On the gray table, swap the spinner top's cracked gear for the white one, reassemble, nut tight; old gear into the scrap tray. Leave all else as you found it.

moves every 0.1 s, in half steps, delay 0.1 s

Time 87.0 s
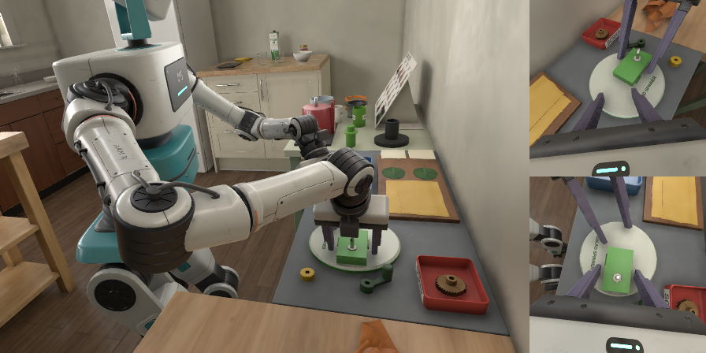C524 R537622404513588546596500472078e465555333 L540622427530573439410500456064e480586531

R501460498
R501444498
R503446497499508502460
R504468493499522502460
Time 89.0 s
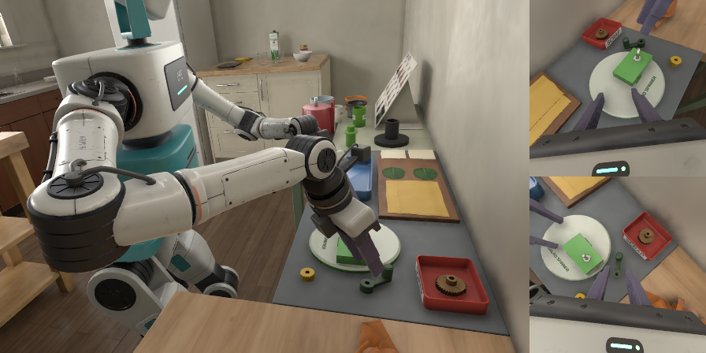C524 R539613378539590518542500409037e451546324 L540622427530573439410500456064e480586531

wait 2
R500514500499502502500
R500530500
R500542500500500500500
R498548499
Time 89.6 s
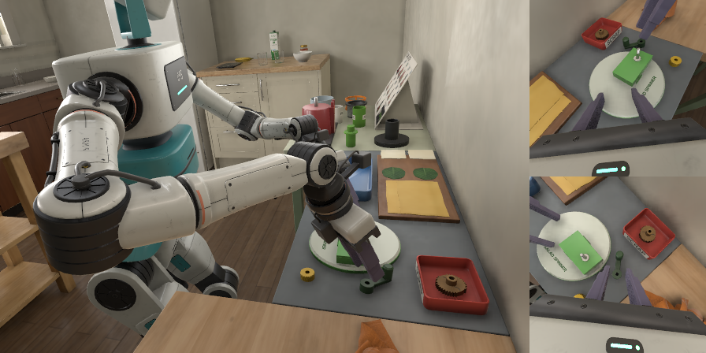C524 R539617379538591517542500409037e451547324 L540622427530573439410500456064e480586531

R498542499
R500528500
R501512498
hold
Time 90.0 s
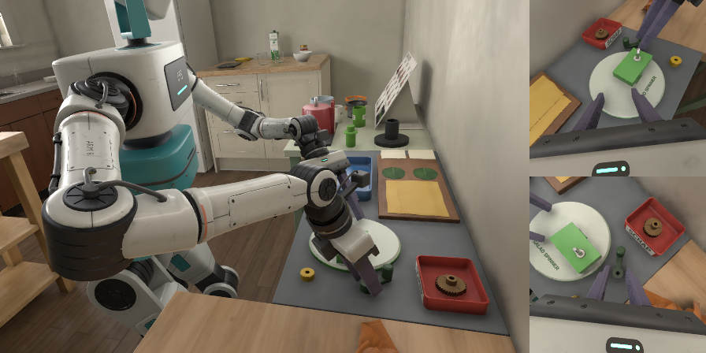C524 R539625378539591518542500409037e451550325 L540622427530573439410500456064e480586531

hold
R500500500500500500463
hold
hold
hold
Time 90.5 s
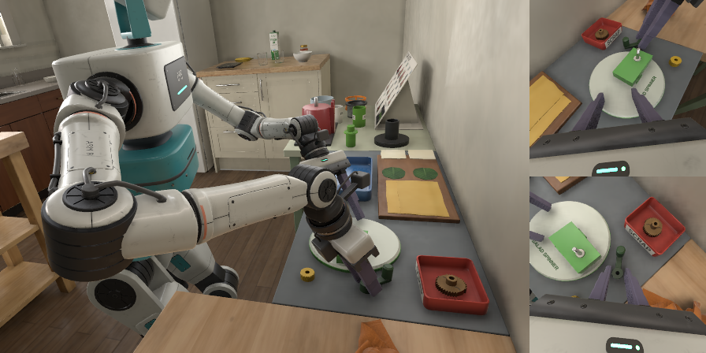C524 R539625378539591518542500409025e451550325 L540622427530573439410500456064e480586531

hold
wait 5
R502488501
R502472501500498500500
R500454503501486498500
